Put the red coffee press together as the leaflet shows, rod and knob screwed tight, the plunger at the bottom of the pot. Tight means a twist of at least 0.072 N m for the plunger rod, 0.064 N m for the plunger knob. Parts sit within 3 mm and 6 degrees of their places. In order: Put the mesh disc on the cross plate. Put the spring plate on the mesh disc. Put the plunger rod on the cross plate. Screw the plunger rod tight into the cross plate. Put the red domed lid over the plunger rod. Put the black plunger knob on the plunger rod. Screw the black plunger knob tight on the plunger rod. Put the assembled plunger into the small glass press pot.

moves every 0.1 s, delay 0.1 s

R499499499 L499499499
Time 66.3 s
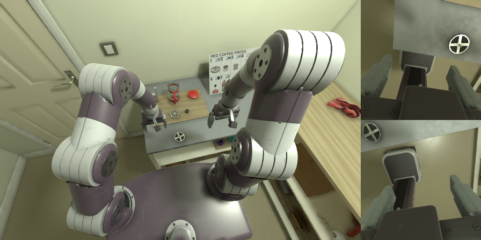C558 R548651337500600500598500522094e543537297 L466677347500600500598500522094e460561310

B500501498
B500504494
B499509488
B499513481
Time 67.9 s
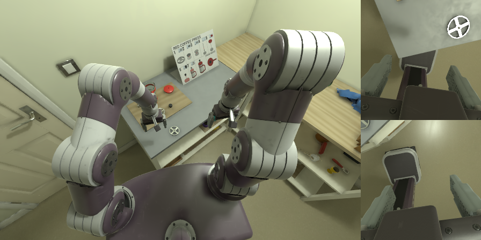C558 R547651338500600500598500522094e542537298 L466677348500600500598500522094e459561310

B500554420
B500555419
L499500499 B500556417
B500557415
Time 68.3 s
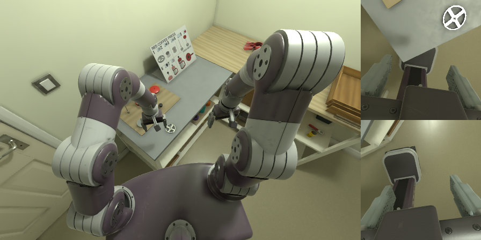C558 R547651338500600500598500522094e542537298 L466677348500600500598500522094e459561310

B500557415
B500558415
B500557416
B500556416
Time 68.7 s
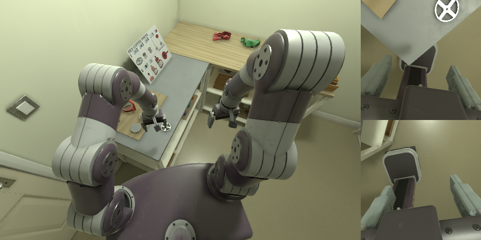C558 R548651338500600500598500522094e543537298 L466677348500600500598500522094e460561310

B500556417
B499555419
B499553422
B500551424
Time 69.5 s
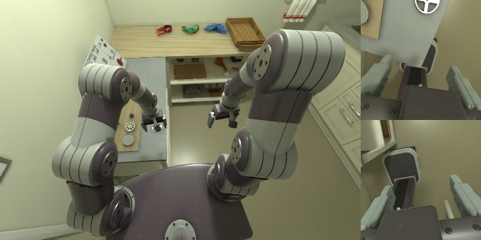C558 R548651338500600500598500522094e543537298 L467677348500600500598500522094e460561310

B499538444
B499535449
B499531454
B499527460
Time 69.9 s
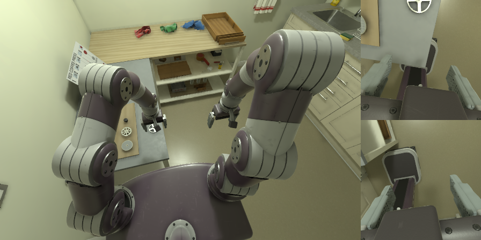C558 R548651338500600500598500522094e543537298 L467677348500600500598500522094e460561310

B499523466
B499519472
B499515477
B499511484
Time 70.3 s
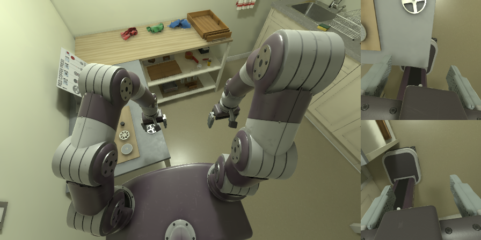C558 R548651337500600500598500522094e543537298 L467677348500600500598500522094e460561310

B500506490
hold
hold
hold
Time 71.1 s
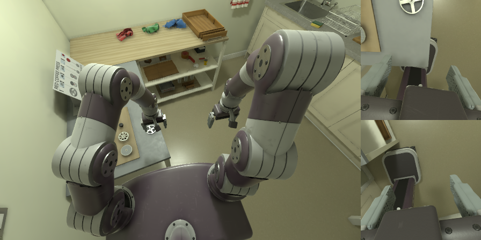C558 R548651337500600500598500522094e543537297 L466677347500600500598500522094e460561310

hold
hold
R500501499 L500502499
R499507498e500508500 L499507499e500508500
R499515498e500517500 L499515499e500516500
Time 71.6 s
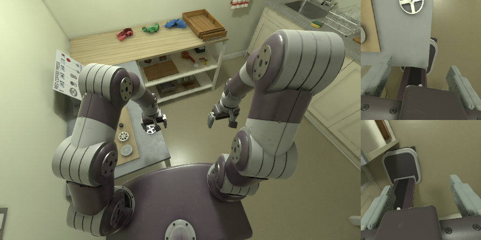C558 R548652337500600500598500522094e543538298 L466678347500600500598500522094e460562310

R499522499e500522502 L499522498e500522501
R500525499e501523505 L500525499e501524502
R500522499e500522502 L500522499e500522501
R500519499e500521499 L500519499e500520500
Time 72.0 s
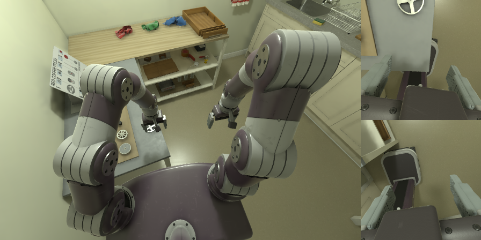C558 R548653337500600499598500522094e543539299 L466679347500600500598500522094e460563311

R499519498e500520499 L499519498e500520499
R499520498e500521501 L499520498e500522500
R499520499e500521501 L500520499e500521500
R500518499e500520498 L500518499e500519499
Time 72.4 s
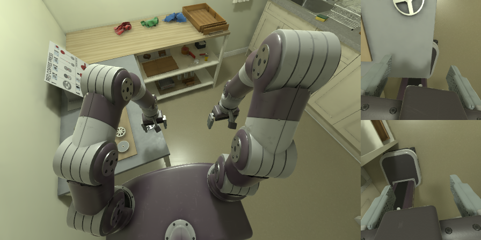C558 R547653337500600499598500522094e543539299 L466679347500600500598500522094e460563311

R500512499e499517494 L500512499e499515497
L499504499
hold
hold
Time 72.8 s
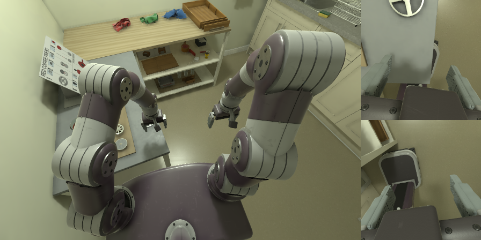C558 R548651337500600500598500522094e543537297 L466677347500600500598500522094e459560309

hold
hold
L492501497500498500500
L483502494500496500500
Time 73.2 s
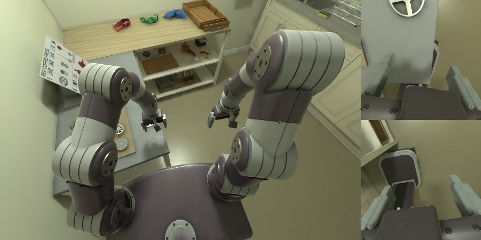C558 R548651337500600499598500522094e543537297 L466677347500600500597500522094e459561310

L469504490500493500500
L456507487500490500500
L446508484500488500500
L441509481500486500492
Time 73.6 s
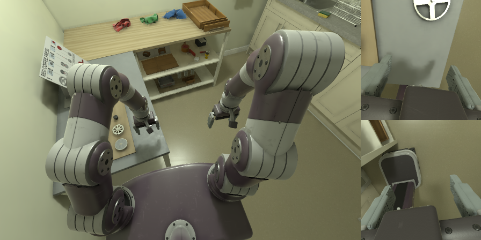C558 R548651337500600499598500522094e543537297 L451680343500600500594500534094e448561310

L440510480500486501500
L442511479500486501500
L451511480500488501500
L462511484500491501500
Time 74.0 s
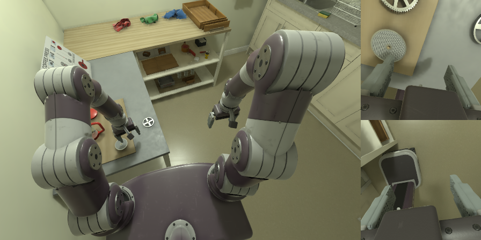C558 R548651337500600499598500522094e543537297 L426685335501600500585499553086e431563308

L476509490500494501500
L488507494
hold
L499500499
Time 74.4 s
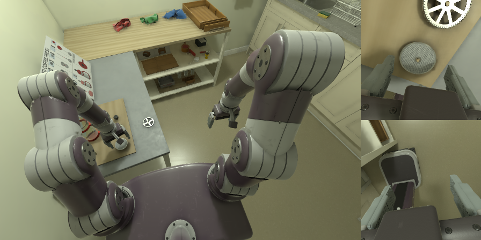C558 R548651337500600499598500522094e543537297 L417688331501600500581499558086e426565308

hold
hold
hold
hold
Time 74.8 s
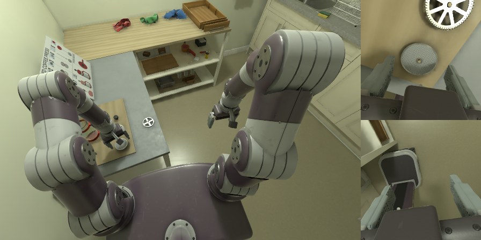C558 R548651337500600499598500522094e543537297 L417688331500600500581500558086e426565308

R500500499 L500499499
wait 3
L500502498500499500500
L499505498
L499509498500499501500
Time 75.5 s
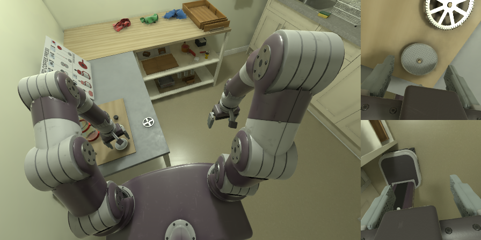C558 R548651337500600499598500522094e543537298 L417689331500600500581500559086e426566309

L499512498
L500511498
L500508499
hold
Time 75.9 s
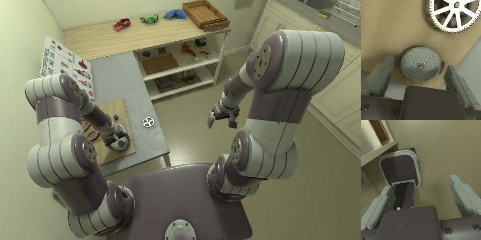C558 R548651337500600499598500522094e543537297 L417694330500600500580500560086e425570311

L500500499
L500499499500500500473
hold
hold
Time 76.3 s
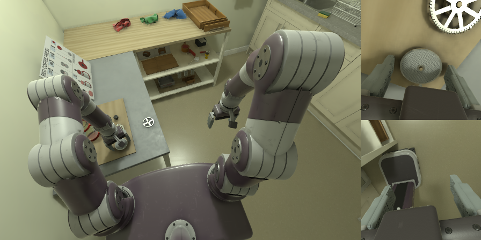C558 R548651337500600500598500522094e543537298 L416694330500600500580500560069e425570311

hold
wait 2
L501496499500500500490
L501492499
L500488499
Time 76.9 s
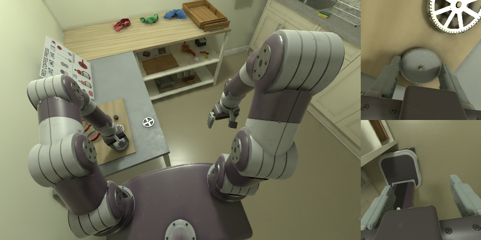C558 R548651337500600499598500522094e543537297 L417694330500600500580501560066e425569310

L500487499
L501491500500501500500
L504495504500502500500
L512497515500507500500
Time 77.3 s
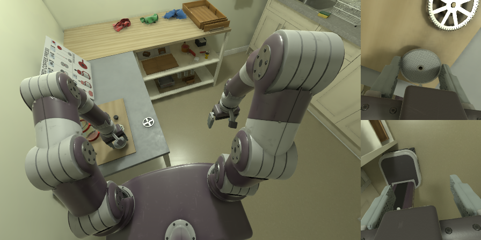C558 R548651337500600500598500522094e543537298 L417689331499600500581501559066e427566309

L521497527500512500500
L531497538500518499500
L539497548501523499500
L544497551501525499500
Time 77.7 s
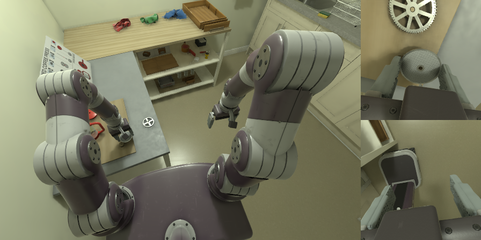C558 R548651337500600500598500522094e543537298 L427688345499600499592501540066e437569315

L545497549501524499500
L541499542501522499500
L533502534501518499500
L521504521501511499500
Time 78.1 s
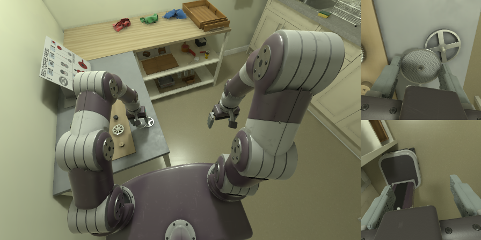C558 R548651337500600500598500522094e543537297 L445688364499600499600501507066e448577322

L511504510501506499500
L504502504
hold
hold
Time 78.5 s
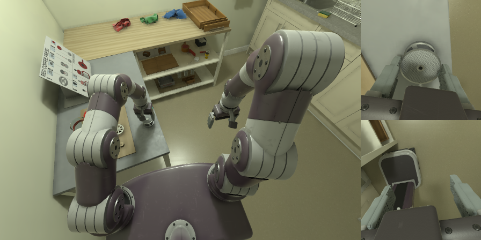C558 R548651337500600500598500522094e543537297 L450690369500600500600500499066e449579323

hold
L499501498
L499504498
L499507498
L499507498
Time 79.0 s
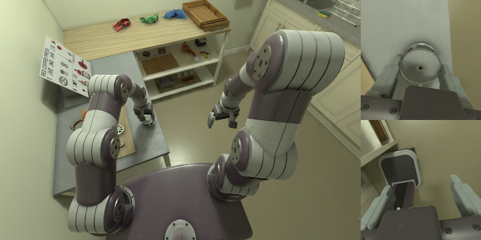C558 R548651337500600499598500522094e543537297 L449691369500600500600500499066e449580324

L500507498
L500508499
L500509499
L499508499500500500514
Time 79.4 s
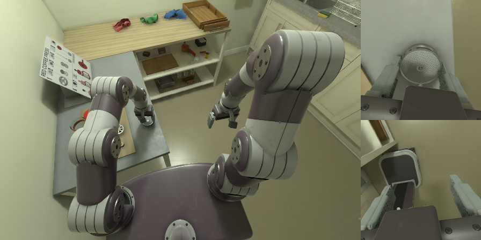C558 R548651337500600499598500522094e543537297 L449695369500600500600500499066e449583325

L499505499
hold
L500499499
hold
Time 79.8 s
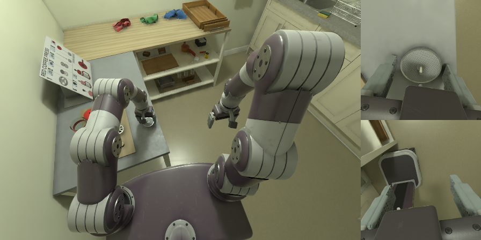C558 R548651337500600499598500522094e543537297 L449697369500600500600500499080e449585325

hold
hold
L499495499
L497490498500498500506
L489485494500492500500
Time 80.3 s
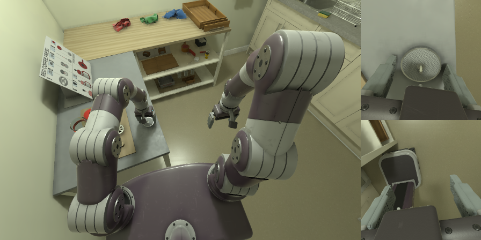C558 R548651337500600499598500522094e543537297 L449695369500600500600500500086e449583324

L478483490500485500500
L462484485500476500500
L449487481500467501500
L441489479500461501500
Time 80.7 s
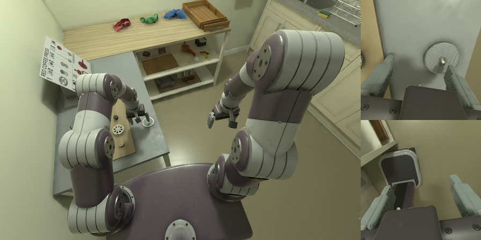C558 R548652337500600499598500522094e543537297 L434688363500600500594500534086e440575320

L439491478500460500500
L446495481500465500500
L457498485500472501500
L473501491500482501500
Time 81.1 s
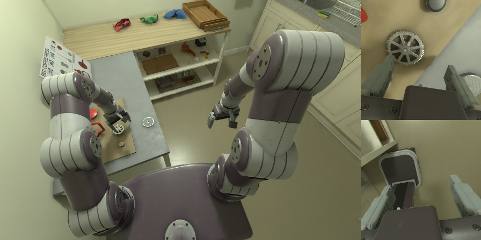C558 R548651337500600499598500522094e543537297 L411686355500600501564499577086e426573315

L486503496500491501500
L495502498
L499500499500499501500
L500499499
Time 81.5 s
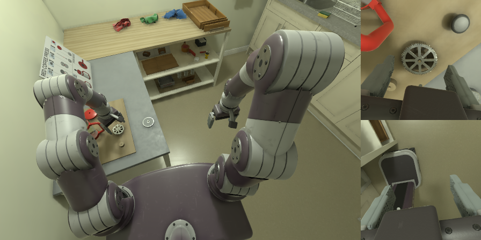C558 R548651337500600499598500522094e543537297 L407687354500600501558500582086e424573315

hold
L500500499
L500502499
L500505499
L500510498499499499500
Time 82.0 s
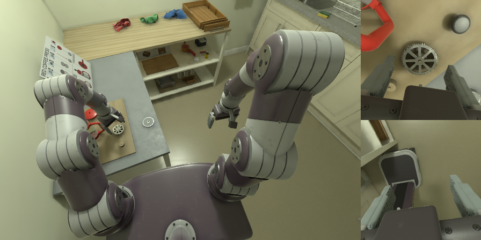C558 R548651337500600500598500522094e543537297 L407688354499600501558500582086e423574315

L499513498
L499511498
L500508499
hold
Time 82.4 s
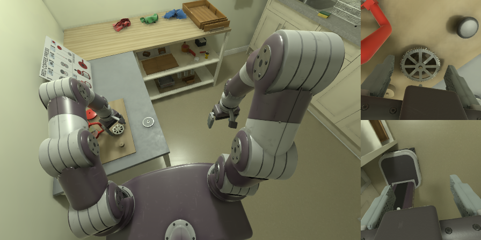C558 R548651337500600499598500522094e543537297 L407693353500600499557500582086e422578317

L501500499
L500499499500500500475
L500499499
hold
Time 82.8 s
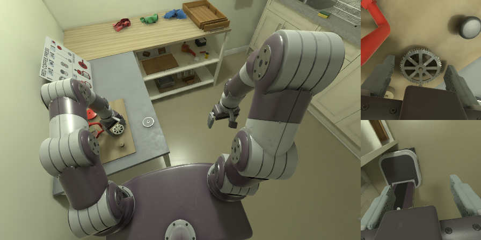C558 R548651337500600500598500522094e543537297 L407694354500600499557500582068e422579317

hold
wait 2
L500496499501500500490
L500492499
L500489499
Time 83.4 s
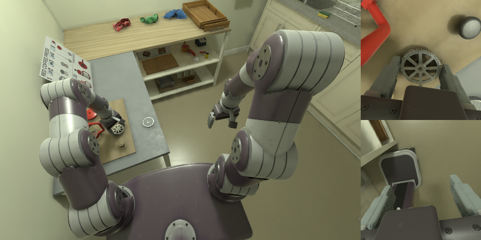C558 R548651337500600499598500522094e543537297 L407693353500600500557500582068e422577316

L501488499
L502491500499501500500
L505494501499503500500
L515496504500510500500
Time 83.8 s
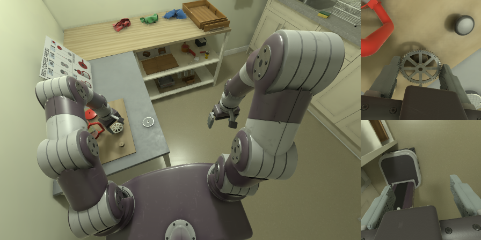C558 R548651337500600500598500522094e543537297 L408689354500600499558500582068e423575316

L528496508501518500500
L542496513500527500500
L553496517500535500500
L558497519500538499500
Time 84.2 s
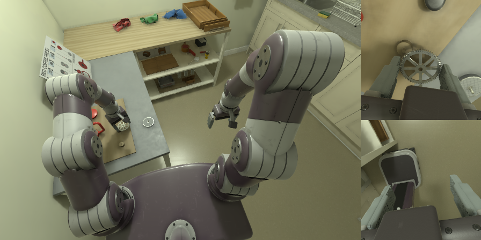C558 R548651337500600500598500522094e543537297 L422688359499600499581501559068e435574319

L558498519500538499500
L550500517501533499500
L539501514501526499500
L524503508500517499500
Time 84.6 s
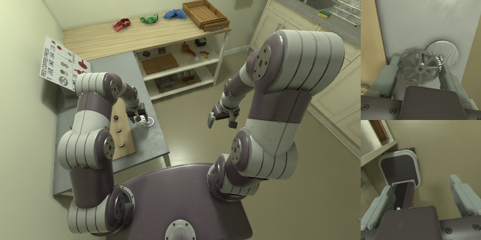C558 R547651337500600499598500522094e543537297 L444688367499600500599501511068e447577322

L511503504500508499500
L504502501501503499500
hold
hold
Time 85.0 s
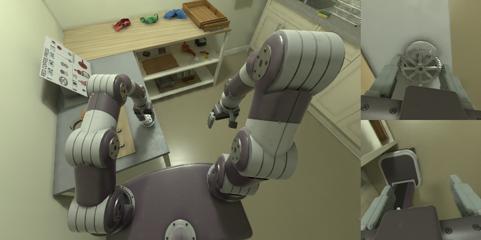C558 R548651337500600499598500522094e543537297 L450689369500600500600500498068e449579322

hold
L499501499
L499503499
L500505499
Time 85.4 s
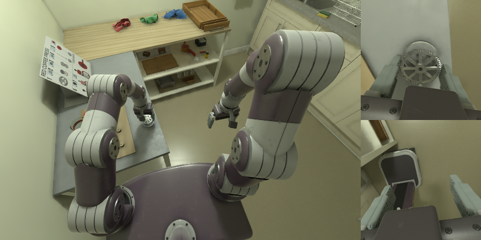C558 R548651337500600499598500522094e543537297 L449690369500600500600500499068e449579323

L500506499
L500505499
L499504499
L500506499
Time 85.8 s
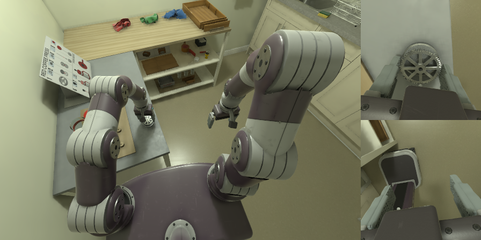C558 R548651337500600499598500522094e543537297 L449692369500600500600500499068e449581324

L500508499
L500508499
L499507499500500500514
L499503499500500500512
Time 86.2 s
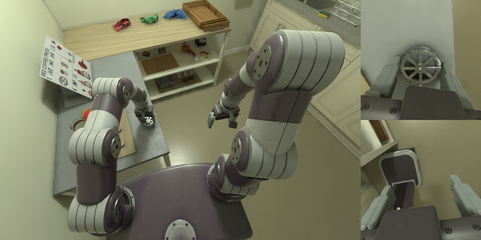C558 R548651337500600499598500522094e543537297 L449696369500600500600500499081e449584325

hold
hold
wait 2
L500496499
L499491498500499500500
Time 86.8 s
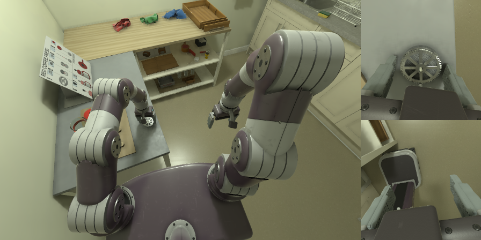C558 R548651337500600499598500522094e543537297 L449696369500600500600500499080e449584325

L494484493500494500500
L487480486500487500500
L476478477500477500500
L467477470500469500500
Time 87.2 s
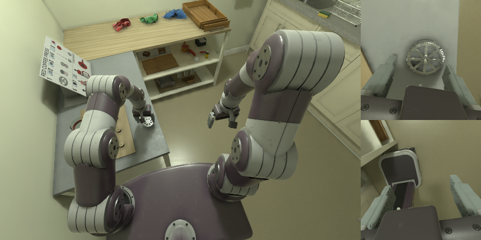C558 R548652337500600499598500522094e543537297 L445689365500600500599500513080e446575320

L461477464500462500500
L458477461499459500500
L457477460499458500500
L457476460499457501500
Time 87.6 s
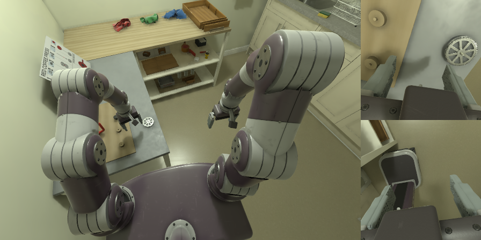C558 R548651337500600499598500522094e543537297 L429679350501600501576499564080e435562309

L457474461499457501500
L457472463499457501460
L456472465499458500460
L454472467499458500460
